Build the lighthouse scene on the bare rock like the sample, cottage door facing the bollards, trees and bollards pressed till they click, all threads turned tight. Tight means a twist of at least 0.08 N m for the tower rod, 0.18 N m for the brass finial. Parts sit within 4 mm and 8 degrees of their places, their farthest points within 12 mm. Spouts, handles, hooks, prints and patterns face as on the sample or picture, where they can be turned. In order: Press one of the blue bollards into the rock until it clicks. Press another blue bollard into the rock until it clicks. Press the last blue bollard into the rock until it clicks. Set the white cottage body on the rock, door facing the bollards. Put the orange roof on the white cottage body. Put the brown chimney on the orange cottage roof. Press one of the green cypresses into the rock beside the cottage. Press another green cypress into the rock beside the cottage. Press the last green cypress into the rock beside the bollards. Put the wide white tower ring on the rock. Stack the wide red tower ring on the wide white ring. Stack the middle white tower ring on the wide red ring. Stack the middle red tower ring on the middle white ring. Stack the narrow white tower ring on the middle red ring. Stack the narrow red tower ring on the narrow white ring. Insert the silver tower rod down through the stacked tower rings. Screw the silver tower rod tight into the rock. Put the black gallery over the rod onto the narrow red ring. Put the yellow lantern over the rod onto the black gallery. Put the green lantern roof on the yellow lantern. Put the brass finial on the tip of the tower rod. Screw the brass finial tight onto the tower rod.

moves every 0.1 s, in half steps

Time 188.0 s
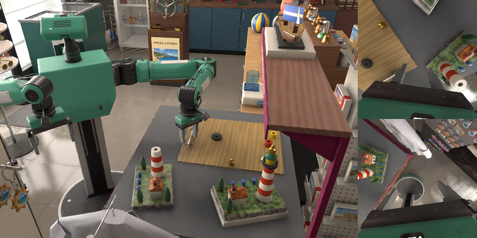C532 R389657455500600500418500442110e297613467 L508697518500600500419500441056e529650610

L597522541e498504552
L597520541
L595520540500500500500
L595520540
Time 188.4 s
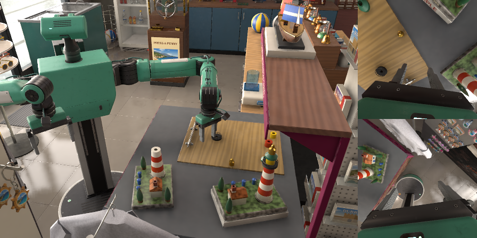C532 R389657455500600500418500442110e297613467 L530702527499600500419499441056e528651621

L595520540
L595522540
L595522540
L595520540
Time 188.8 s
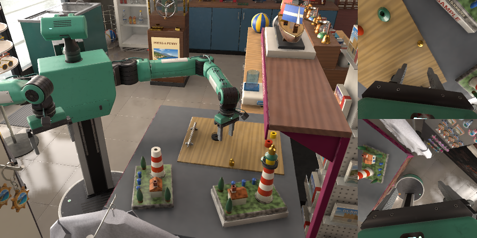C532 R389657455500600500418500442110e297613467 L551707536499600500419499441056e528653627

L596518539
L596520539e502500496
L595520540e503500489
L595520540e503502482
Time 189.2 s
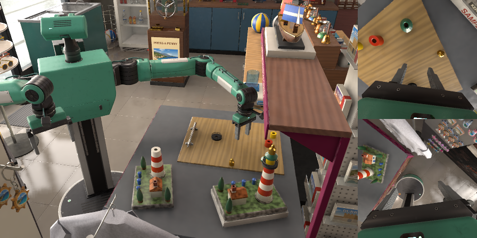C532 R389657455500600500418500442110e297613467 L572712544499600500419499441056e528653627

L596520539e505504472
L596520539e506502462
L595520537
L593520537
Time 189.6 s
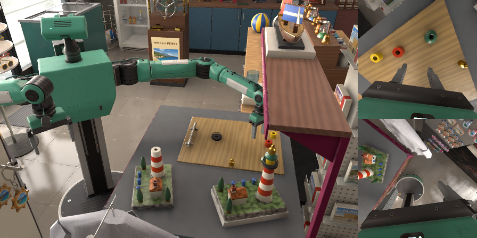C532 R389657455500600500418500442110e297614467 L594717553499600500419499441056e529654620

L579524533
L562526524
L536532514
L514536504
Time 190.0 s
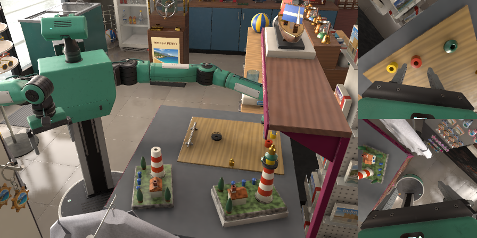C532 R389657455500600500418500442110e297614467 L608724559499600500419499441056e529657608

L501522502
hold
hold
hold
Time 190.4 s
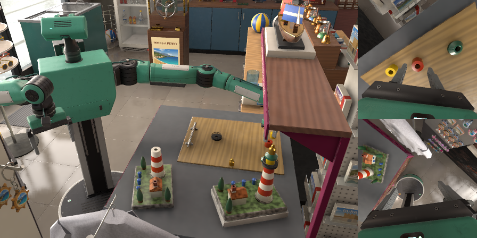C532 R389657455500600500418500442110e297614467 L608727559500600500419500441056e529659607

hold
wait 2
L495496499
hold
hold
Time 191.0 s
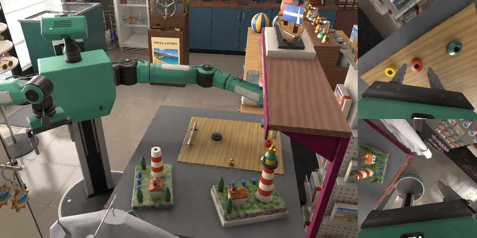C532 R389657455500600500418500442110e297614467 L608727558500600500419500441056e529659607

hold
L497514502
L495532503
L494540501
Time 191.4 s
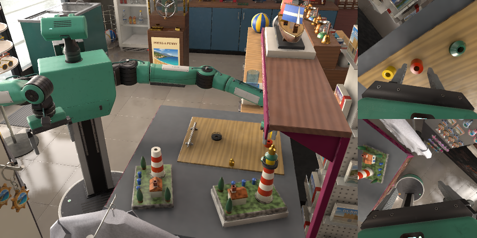C532 R389657455500600500418500442110e297614467 L608732559500600500419500441056e529660607

L496536500
L497520502
hold
L497496502
